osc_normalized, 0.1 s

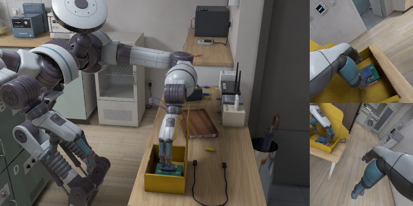R 430 -602 254, 1 0 -100, 100 0 1, 119, tips 21 -14 152, 30 130 154, 6 130 155. L 638 -266 96, 1 0 -100, -17 98 -1, 74, tips 21 -11 153, 30 -105 155, 6 -105 155. Base. Camera 931 -1297 820, -29 86 -42, 95 31 0

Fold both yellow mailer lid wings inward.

[0.000, 0.001, 0.055, 0.000, 0.000, 0.000, -1.00, 0.000, 0.000, 0.000, 0.000, 0.000, 0.000, 0.000, 0.000, 0.000, 0.000, 0.000, 0.055, 0.000, 0.000, 0.000, -0.25, 0.000, 0.000, 0.000, 0.000, 0.000, 0.000, 0.000, 0.000, 0.000, 0.000, 0.000, 0.000]
